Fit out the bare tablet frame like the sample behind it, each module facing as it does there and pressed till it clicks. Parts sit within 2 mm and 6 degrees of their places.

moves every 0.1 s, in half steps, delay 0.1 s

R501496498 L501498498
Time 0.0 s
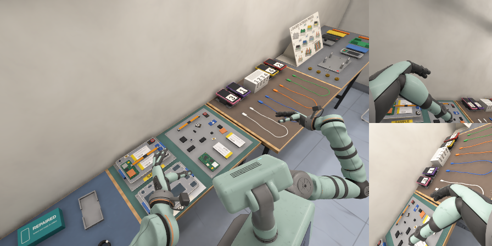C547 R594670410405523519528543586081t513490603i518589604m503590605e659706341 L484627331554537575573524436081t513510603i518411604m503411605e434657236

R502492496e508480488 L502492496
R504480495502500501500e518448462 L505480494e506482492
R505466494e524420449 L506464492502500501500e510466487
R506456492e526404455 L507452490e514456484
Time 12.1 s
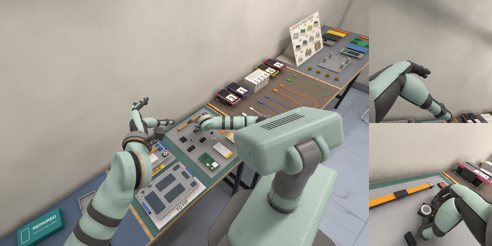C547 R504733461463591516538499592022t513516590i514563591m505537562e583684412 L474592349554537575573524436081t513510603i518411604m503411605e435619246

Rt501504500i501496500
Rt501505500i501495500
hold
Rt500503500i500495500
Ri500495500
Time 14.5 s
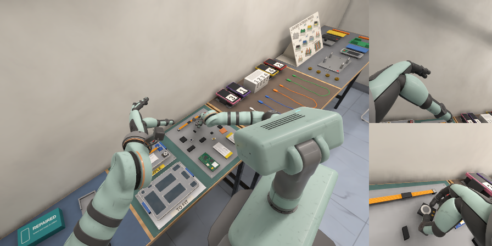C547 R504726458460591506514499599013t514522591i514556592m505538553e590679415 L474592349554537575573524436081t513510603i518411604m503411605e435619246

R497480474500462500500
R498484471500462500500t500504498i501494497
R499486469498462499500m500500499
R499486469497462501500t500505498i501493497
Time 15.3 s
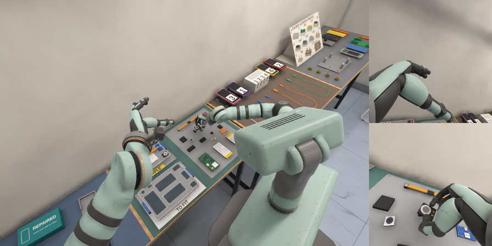C547 R502720445464592483457499590013t514522591i514555592m505538553e601668418 L474592349554537575573524436081t513510603i518411604m503411605e435620246

R496492467500460500500
R497492468499460502500
R497494468497462501500t500507497
R496494467498462499500
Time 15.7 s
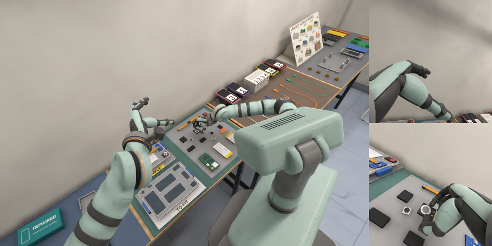C547 R502720437470591473432499574013t514521591i514555592m505538553e602663419 L474592349554537575573524436081t513510603i518411604m503411605e435620246

R496494467500462500500
R496494467500462500500t500506497i501493497
R496496465500460500500t500504498i501495498
R496496465500460500500t500502498i500496499
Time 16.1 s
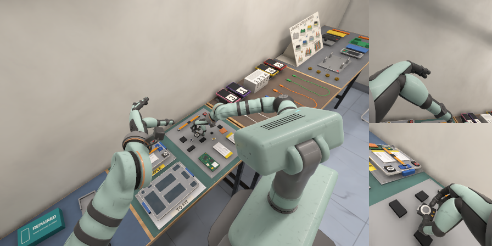C547 R501719429480591465412500548013t514521591i514555592m505538553e600661420 L474592349554537575573524436081t513510603i518411604m503411605e435620246

R495496464500462500500m500500501
R495496464500462500500m500500502
R496496465500460500500i501496498
R496496465500460500500
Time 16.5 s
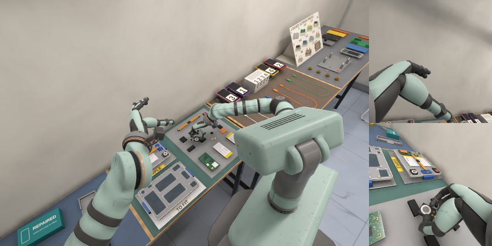C547 R500719422492591460402500520013t514522591i514556592m505537555e597664420 L474592349554537575573524436081t513510603i518411604m503411605e435619246

R494496466500462500500
R496498467500462500500
R496496465500462500500
R495496464500462500500
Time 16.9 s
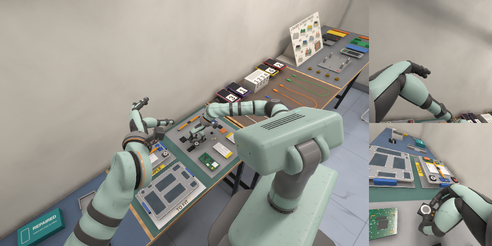C547 R499719415502591460400500494013t514522591i515556592m505538555e592666420 L474592349554537575573524436081t513510603i518411604m503411605e435619246

R495496464500462500500
R496496465500462500500
R496498465500462500500
R495498464500462500500
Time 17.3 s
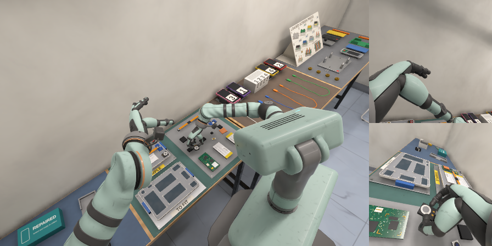C547 R498719407515591462407499462013t514522591i515556592m505538555e583669420 L474592349554537575573524436081t513510603i518411604m503411605e435619246

R496496463501464498500
R495496464501464498500
R496498465500462500500
R497496463500462500500
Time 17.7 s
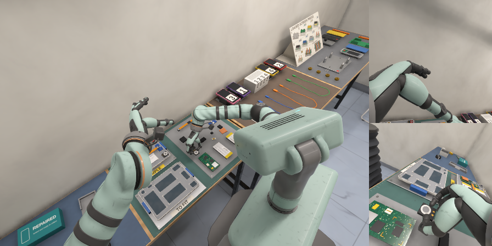C547 R498719401524591467420500440013t514522591i515556592m505538555e576670419 L474592349554537575573524436081t513510603i518411604m503411605e435619246

R497496463500462500500
R496498465500462500500
R495496464500462500500
R497496463500462500500
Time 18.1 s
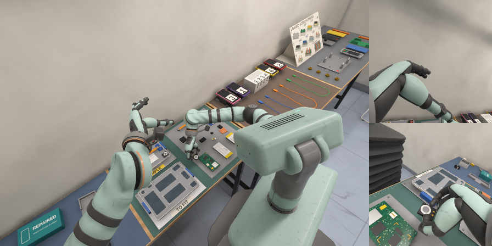C547 R497719392533591477444500417013t514522591i515556592m505538555e565670417 L474592349554537575573524436081t513510603i518411604m503411605e435619246

R497496463500462500500
R497496463500462500500
R497496463500462500500
R497498463500462500500
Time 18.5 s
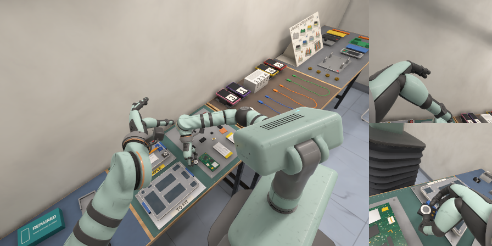C547 R496719386538591486467500406013t514522591i515556592m505538555e558670414 L474592349554537575573524436081t513510603i518411604m503411605e435619246

R497498463500462500500
R499498464500462500500
R499498464500462500500
R499498464500462500500
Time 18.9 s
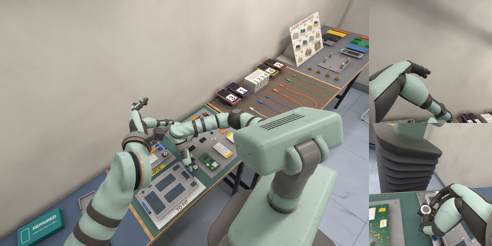C547 R495719378540591498496499400013t514522591i515556592m505538555e548670410 L474592349554537575573524436081t513510603i518411604m503411605e435619246

R497498463500462500500
R497500463500462500500
R499500464500464500500
R501502465502464501500
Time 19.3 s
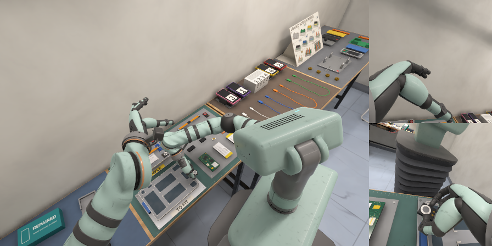C547 R494720371540591509525499403013t514522591i515556592m505538555e539669405 L474592349554537575573524436081t513510603i518411604m503411605e435619246

R501504465500462500500
R500504467500464500500
R500508471500468500500
R501510478500472500500
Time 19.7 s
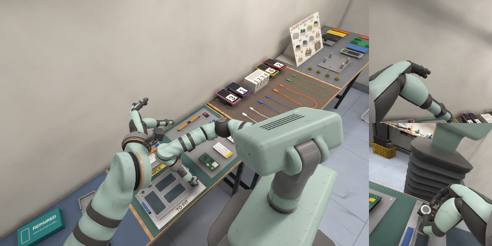C547 R494722363535591521553499415013t514522591i515556592m505538555e530668396 L474592349554537575573524436081t513510603i518411604m503411605e435619246

R502510486499478502500
R503510493499484502500
R504508497500490500500
R503506499500494500500
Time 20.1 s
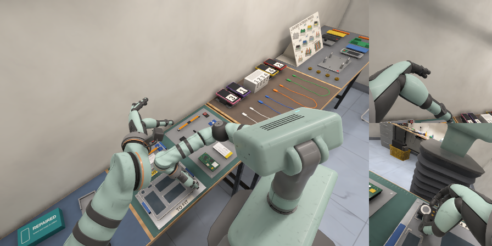C547 R494724361532591525564499423013t514522591i515556592m505538555e528670393 L474592349554537575573524436081t513510603i518411604m503411605e435619246

hold
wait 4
R504498502
hold
hold
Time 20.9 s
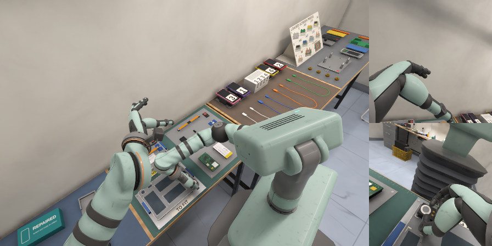C547 R494725361531591526564499424013t514522591i515556592m505538555e528670393 L474592349554537575573524436081t513510603i518411604m503411605e435619246

R502498501501502498500
R502502501502502496500
R501502498
R501502498501502498500
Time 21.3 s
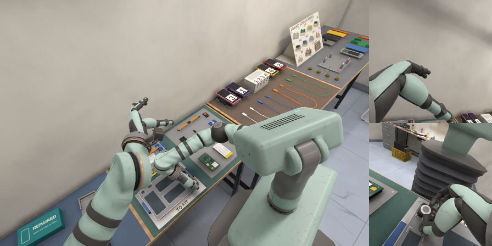C547 R494726361533591526564499423013t514522591i515556592m505538555e527670392 L474592349554537575573524436081t513510603i518411604m503411605e435619246

R502502501
hold
R503500499
R503502499
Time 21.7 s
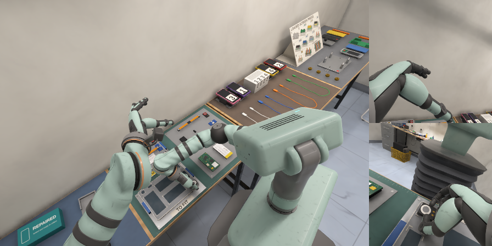C547 R493726361534590526563499422013t514522591i515556592m505538555e527670391 L474592349554537575573524436081t513510603i518411604m503411605e435619246

hold
hold
R504500502t501504498i501494497
R503502499t501509497i502489495
R503506499t502515494i503484491
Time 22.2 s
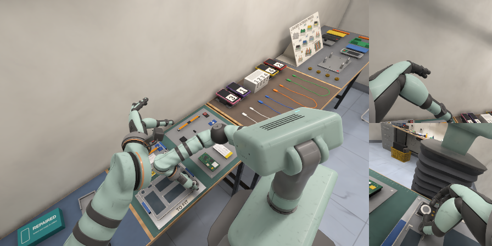C547 R493727361534590526563499422013t515522591i515556592m505538555e527671391 L474592349554537575573524436081t513510603i518411604m503411605e435619246

R504508502t502520491i504480488m500500499
R504512502t501522489i503478486
R505516503t502525487i503477484m500500498
R504520502t502526486i504476484
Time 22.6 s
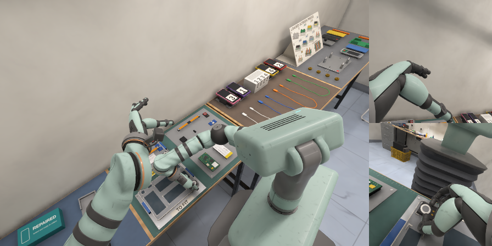C547 R493727361534590526563499422013t515522590i516556591m505538554e527671390 L474592348554537575573524436081t513510603i518411604m503411605e435619246

R504522500
R506524501
hold
R505516503
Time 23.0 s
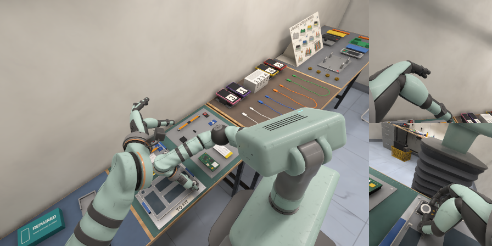C547 R493728361533591526564499423013t516521590i516556590m505538553e527671390 L474592348554537575573524436081t513510603i518411604m503411605e435620246

R504506502
R504500502
R504496502
R504496502
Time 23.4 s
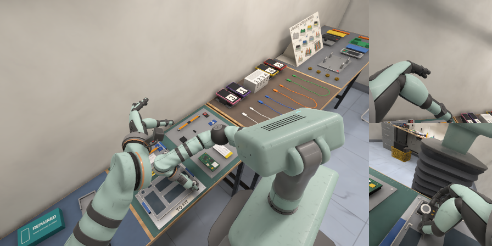C547 R493728361534591526563499423013t516522591i516555591m505538553e527671390 L474592349554537575573524436081t513510603i518411604m503411605e435620246

hold
hold
hold
R504496502t502521489i503481489
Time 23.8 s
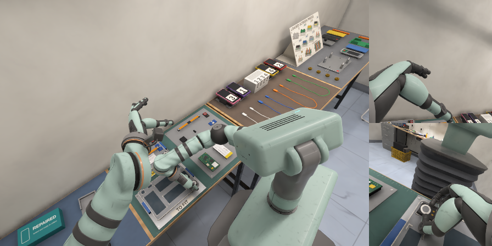C547 R493727361534590526563499422012t515522592i515555591m505538553e527671391 L474592348554537575573524436081t513510603i518411604m503411605e435619246

Rt501508497i501493497
R504494502t500499500i500501500
R504492502t500498500
R504486502t500497500i500502500
R505478503500504500500t500497500i500503500
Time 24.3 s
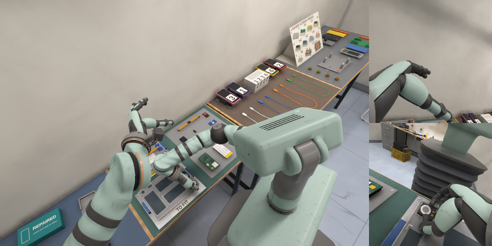C547 R493727361534590526563499422013t515521592i515556592m505538553e527670391 L474592349554537575573524436081t513510603i518411604m503411605e435619246

R509472509498514504500t499493500i499508500m500499504
R517470519497524505500t497489500i498512500m500500505
R527474532497530505500t498486505i498516506m500500506
R534480540495534506500m500500505
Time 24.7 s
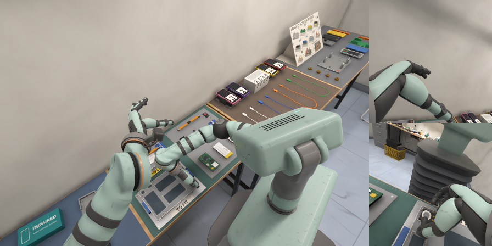C547 R495721363534591522555500417024t514514592i514563592m505537556e531668397 L473592348555537575573524436081t513510603i518411604m503411605e435619246

R538484547496536505500m500500504
R538488547496538503500m500500503
R536494546496538503500m500500502e572514539
R537496544496536503500
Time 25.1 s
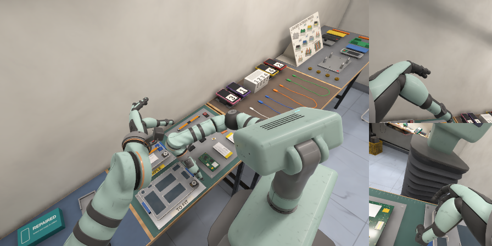C547 R502718373535593510531499405040t513504597i513575598m505537561e546668409 L474592349554537575573524436081t513510603i518411604m503411605e435619246

R539496545497536501500
R538496547496538498500
R538498547496538498500
R536498546496536498500
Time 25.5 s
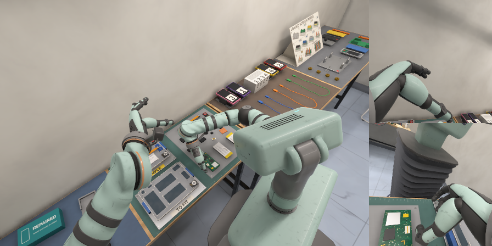C547 R511718384535594496498496400040t513504597i513575598m505537562e567670417 L474592349554537575573524436081t513510603i518411604m503411605e435620246

R536498546497536496500
R536498546496536494500
R537500544496536494500
R537500544497536492500
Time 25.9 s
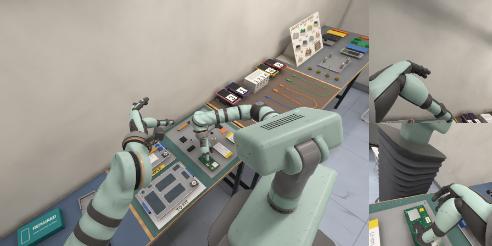C547 R519718394535592484471494405040t513504597i513575598m505537562e581668420 L474592349554537575573524435081t513510603i518411604m503411605e435620246

R536500546497536492500
R536502546497536492500
R535506543498534490500
R534508540497534488500
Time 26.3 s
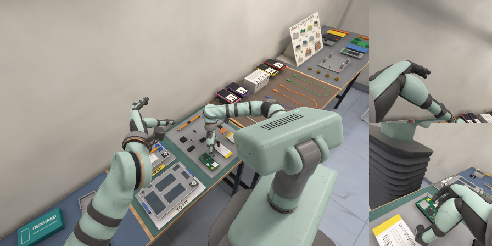C547 R526719403534590473448494415040t513504597i513575598m505537562e590666420 L474592349554537575573524435081t513510603i518411604m503411605e435620246

R529512536497530488500
R526516530498526490500
R517518519499520493500
R512518512499516493500
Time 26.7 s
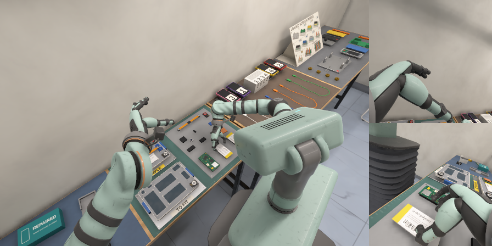C547 R533722411534586462428498431040t513504597i513575598m505537562e597665420 L474592349554537575573524436081t513510603i518411604m503411605e435620246

R506514505500510496500
R503510499501504498500
R499504497501502498500
hold
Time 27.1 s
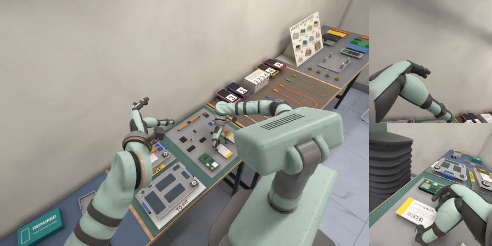C547 R534725413534585460424500435040t513504597i513575598m505537562e598666419 L474592349554537575573524436081t513510603i518411604m503411605e435620246

R501496498
hold
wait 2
R500496496
hold
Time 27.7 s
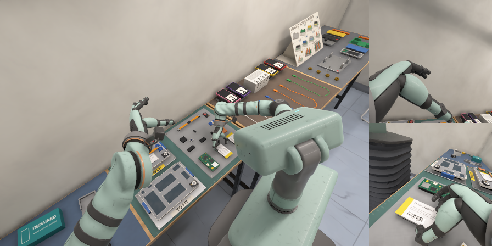C547 R533726413535585460423501436040t513504597i513575598m505537562e597666419 L474592349554537575573524436081t513510603i518411604m503411605e435620246

hold
hold
R502502496
R503506493
R504508491
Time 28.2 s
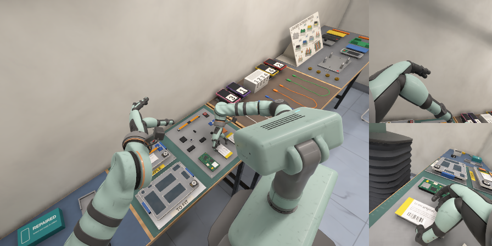C547 R533726412535585460423501436040t513504597i513575598m505537562e597667419 L474592349554537575573524436081t513510603i518411604m503411605e435620246

R504510491
R506510492499500502500
R505508494
R503506493
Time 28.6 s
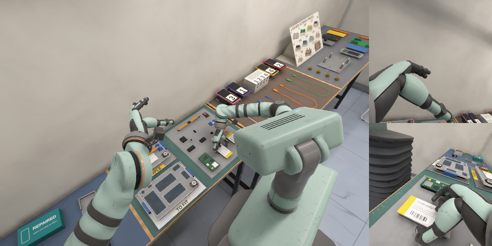C547 R535729411534585459423500436040t513504597i513575598m505537562e598668418 L474592349554537575573524436081t513510603i518411604m503411605e435620246

R503504495
hold
R504498497
R502498496
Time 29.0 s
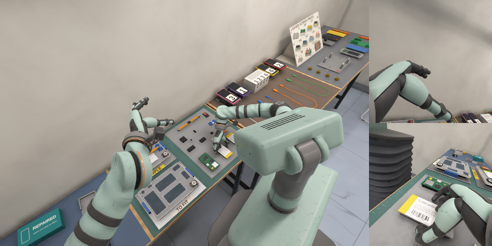C547 R535730410534585459423500436040t513504597i513575598m505537562e599669418 L474592349554537575573524436081t513510603i518411604m503411605e435620246

R501498498
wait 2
Rt500502497i500497497
Rt500505494i500495494
Ri500495494
Rt500504497i500496497
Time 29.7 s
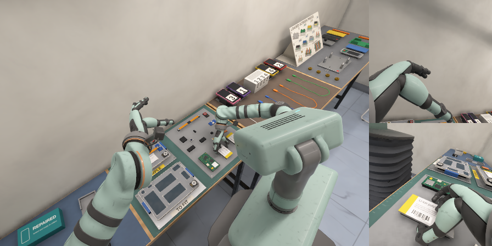C547 R535730410534585459423500436036t513506594i513572595m505537562e599669418 L474592349554537575573524436081t513510603i518411604m503411605e435620246

Rt500506498i500495499
Ri500495500
Rt500502500i500497500
Rt500503500i501494499m500500499
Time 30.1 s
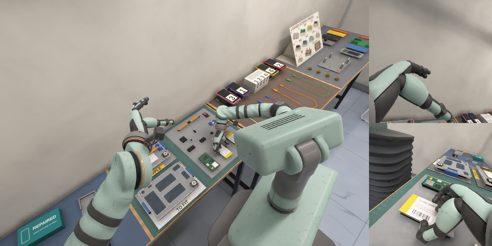C547 R535730410534585459423500436029t513511591i513568592m505537562e599669418 L474592349554537575573524436081t513510603i518411604m503411605e435620246

Rt500503499m500500498
Rt500504499m500500497
Rt500505499i501493499
Rt500506499i501493498m500500497
Ri501492498
R501496498
R501490498t500508498i501491497m500500498
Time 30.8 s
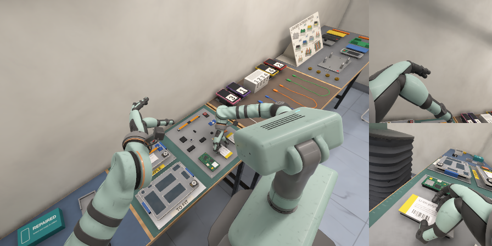C547 R535730410534585459423500436029t513511591i513567592m505537558e599669418 L474592349554537575573524436081t513510603i518411604m503411605e435620246

R500480496500502500500
R495470491500510500500t500509498i501489497m500500498
R488464488500518500500
R476464476500524500500t500510497i502487496m500500498
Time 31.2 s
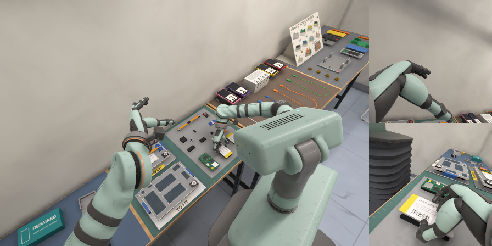C547 R534726409532585458420500440028t514512591i513567592m505537556e601666419 L474592349554537575573524435081t513510603i518411604m503411605e435620246

R462468462500530500500
R453474454500536500500
R449482449499538502500m500501498
R445488448499538502500
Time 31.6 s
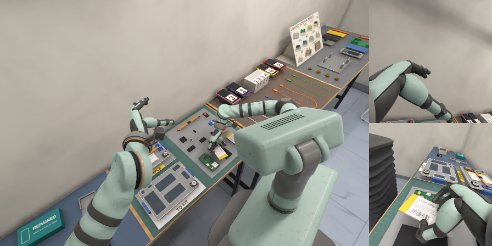C547 R526721402523585452410501457028t514512592i514568592m505537554e604664418 L474592349554537575573524435081t513510603i518411604m503411605e435620246

R445492448500538500500
R446494446500540500500
R446496446502540501500
R446498446502540501500
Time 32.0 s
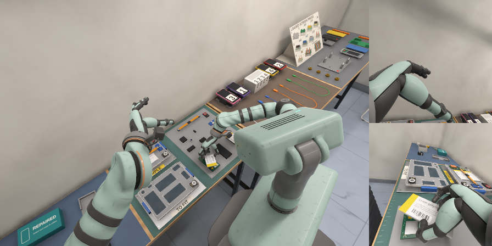C547 R512719389507585448401501489029t514512592i514568592m505538553e602665419 L474592349554537575573524436081t513510603i518411604m503411605e435620246

R444496445499538502500
R444496445499538502500
R445498443501538503500
R443496442501538503500
